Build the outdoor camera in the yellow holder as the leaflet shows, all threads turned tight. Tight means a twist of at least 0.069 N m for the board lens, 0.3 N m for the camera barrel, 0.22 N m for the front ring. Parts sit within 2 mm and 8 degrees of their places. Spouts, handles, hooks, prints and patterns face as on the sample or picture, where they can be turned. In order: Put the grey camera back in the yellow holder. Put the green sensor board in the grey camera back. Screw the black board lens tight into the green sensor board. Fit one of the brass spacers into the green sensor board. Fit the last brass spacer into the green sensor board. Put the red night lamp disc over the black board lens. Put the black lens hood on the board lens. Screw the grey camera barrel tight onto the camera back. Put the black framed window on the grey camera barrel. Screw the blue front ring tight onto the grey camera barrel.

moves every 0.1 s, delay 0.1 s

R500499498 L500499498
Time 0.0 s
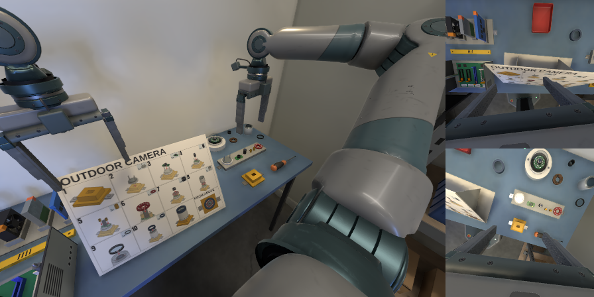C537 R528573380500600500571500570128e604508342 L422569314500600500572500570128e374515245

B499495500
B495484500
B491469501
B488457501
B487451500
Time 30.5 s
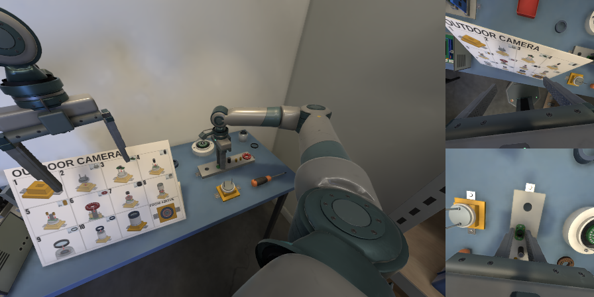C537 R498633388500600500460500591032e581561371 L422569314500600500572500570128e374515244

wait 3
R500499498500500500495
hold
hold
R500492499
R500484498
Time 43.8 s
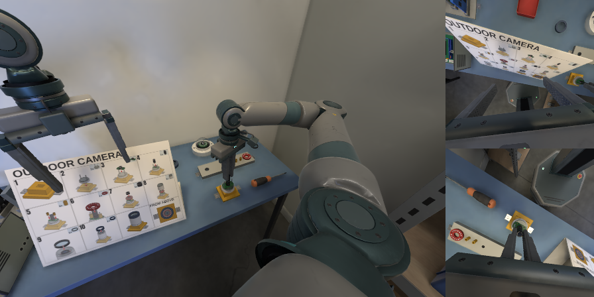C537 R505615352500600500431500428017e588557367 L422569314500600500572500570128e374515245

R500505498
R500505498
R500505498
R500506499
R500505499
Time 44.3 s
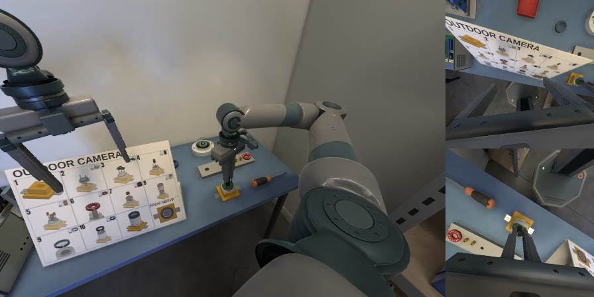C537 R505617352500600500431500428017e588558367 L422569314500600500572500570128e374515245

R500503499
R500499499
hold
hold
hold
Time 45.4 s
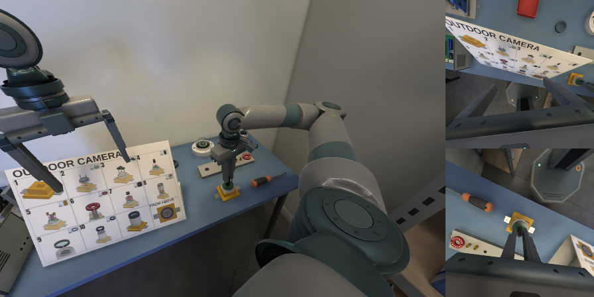C537 R506618352500600500419500441017e588558367 L422569314500600500572500570128e374515245

R500500499500569500500
R500500499500571500500
R500500499500571500500e499498501
R500500499500572500500
R501500499501572500500
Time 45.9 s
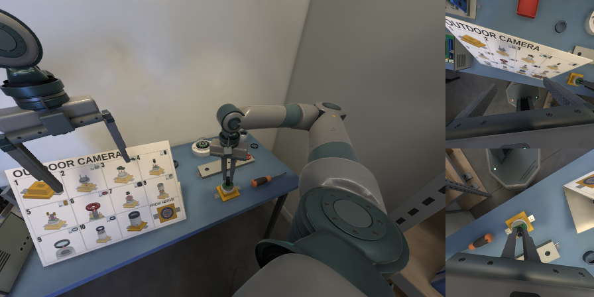C537 R505618352500600500406500533017e588558367 L422569314500600500572500570128e374515245

R501500499501572500500
R501500499501571500500
R500500499500571500500
R500500498500572500500e499498501
R500500498500572500500
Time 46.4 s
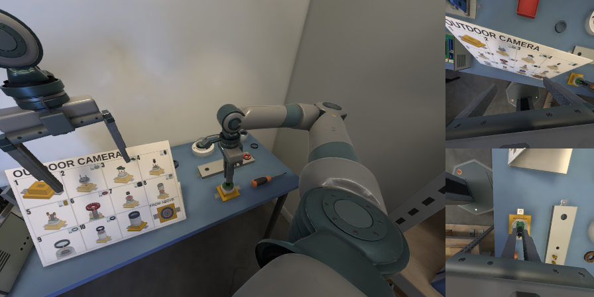C537 R506618352500600500487500599017e589558367 L422569314500600500572500570128e374515245

R501500498500572500500
R501500498500571500500
R501500498500571500500
R501500498500571500500
R500500498499572500500e498498501 Le501501501
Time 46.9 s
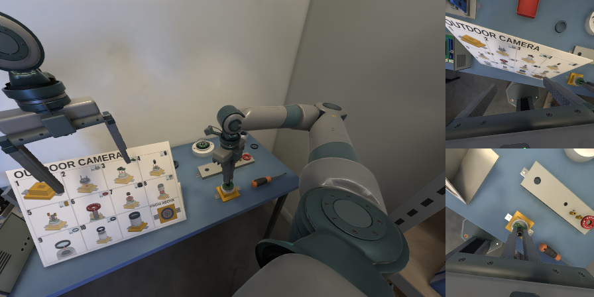C537 R506618352500600501570500572017e589559367 L422570314500600500572500570128e374516245

R500500498499572500500
R500500498499572500500
R500500498500572500500
R500500498500572500500
R500500498500571500500
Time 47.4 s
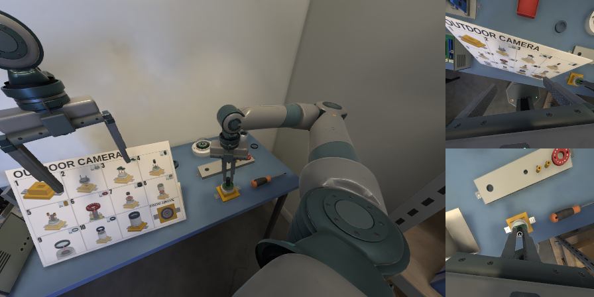C537 R506618352500600500598500479017e589558367 L422570314500600500572500570128e374515245

R500500498500561500500
R500500498500540500500
R500500498500520500510
hold
R500499498500502500500
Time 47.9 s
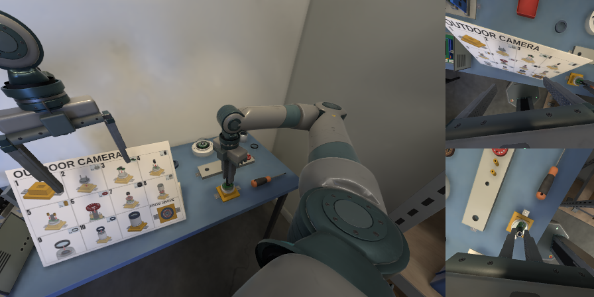C537 R506618352500600500566500425027e588558367 L422570314500600500572500570128e374515245

hold
R500498498500490500500e499497500 Le501501501
R500499498500470500500
R500499499500450500500
R500499499500438500500
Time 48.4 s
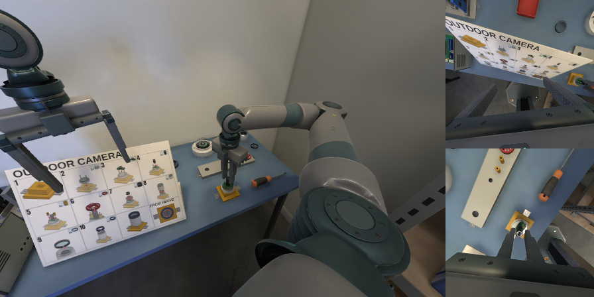C537 R506618351500600500577500436027e588557367 L422569314500600500572500570128e374515245

R500498499500433500500
R500498499500431500500
R500498499500431500500e498499501
R500499499500431500500
R500499499501431500500
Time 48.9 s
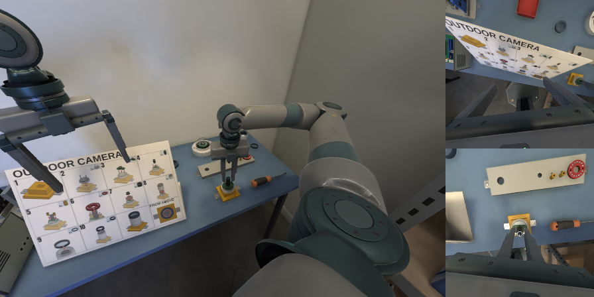C537 R506618352500600500594500534027e589558367 L422570314500600500572500570128e374515244

R500499499501431500500
R500499498501431500500
R500499498500431499500
R500499498500430499500e498499501 Le501501501
R500499499500430500500
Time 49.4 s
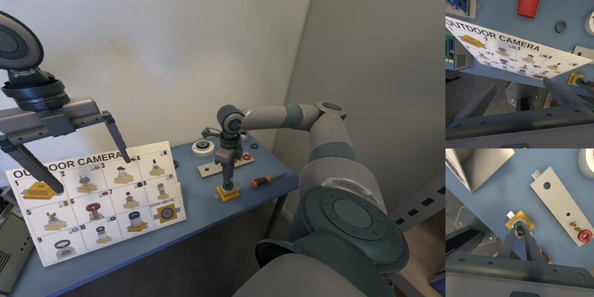C537 R506618352500600500535500594027e589559367 L422570314500600500572500570128e374515245

R500499499500430500500
R500499499500431500500
R500499499501431500500
R500499498500431500500
R500499498500431500500e500499501
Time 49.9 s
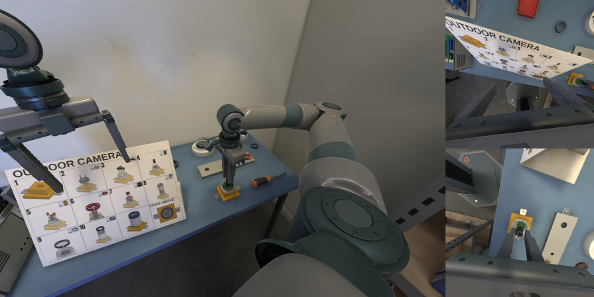C537 R506618352500600500435500576027e588558367 L422569314500600500572500570128e374514244

R500499498500431500500
R500498499500431500500
R500499499501431500500
R500499499500431500500
R500499499500430500500
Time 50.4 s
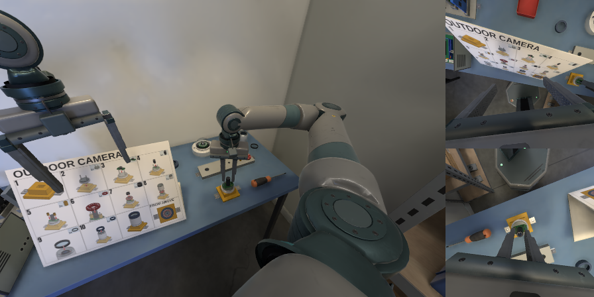C537 R506618352500600500400500499027e588558367 L422570314500600500572500570128e374515244

R500499499500430500500e499499501
R500499498500430500500
R500499498500431500500
R500498498500431500500
R500499499500441500500
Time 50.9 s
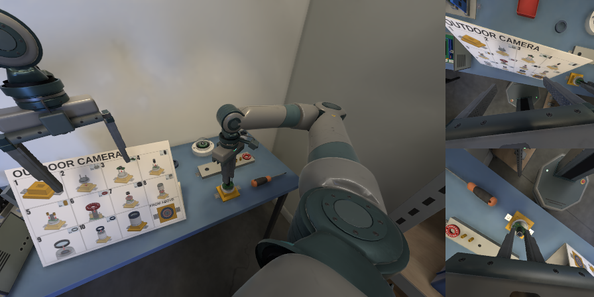C537 R506618352500600500453500412027e588558367 L422569314500600500572500570128e374514244

R500499499500461500500
hold
R500499499500493500500
hold
hold
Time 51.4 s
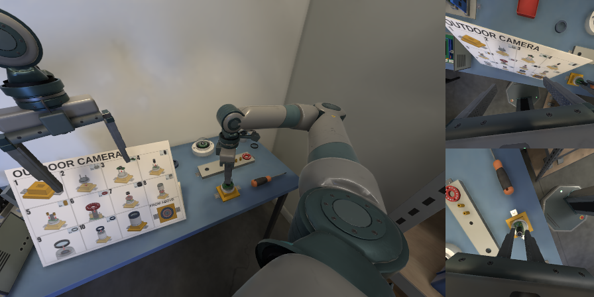C537 R506618352500600500486500401027e588559367 L422569314500600500572500570128e374514244

R500499498500500500486
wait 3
R500499498500500500494
hold
hold
R500499498500523500500
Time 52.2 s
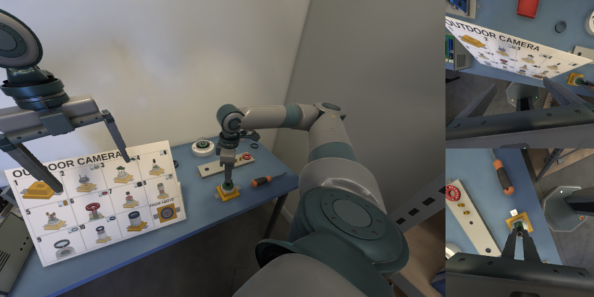C537 R506618352500600500486500401017e588559367 L422569314500600500572500570128e374514244

R500499498500546500500
R500499498500564500500e500498501
R500500499500570500500
R500500499500572500500
R500499499500573500500
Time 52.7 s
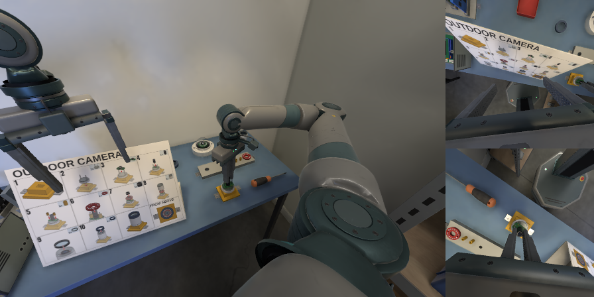C537 R506618352500600500427500432017e588558367 L422569314500600500572500570128e374514244

R500499499501574500500
R500499499501574500500e500499501
R500499498501573500500
R500500498500573500500
R500500498500573500500
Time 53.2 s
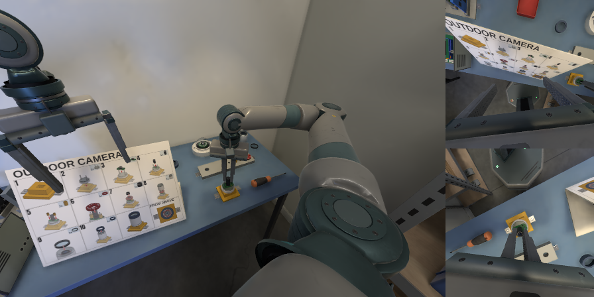C537 R506618352500600500404500527017e588559367 L422570314500600500572500570128e374515244

R500500498500573500500
R500499498500573500500e499498501 Le501501501
R500499498500573500500 Le500505502
R500499498500574500500
R500499498500574500500
